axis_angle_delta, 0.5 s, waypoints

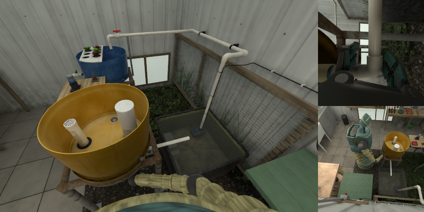R 729 68 458, 97 -21 -8, -3 25 -97, 72. Base. Head -9 41. Camera 133 -13 1496, 74 -11 -66, -15 -99 0

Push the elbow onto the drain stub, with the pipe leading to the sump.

position: 0.0 0.3 1.8; rotation: 0.99 -0.10 0.08 3.0
head: 0.1 0.0
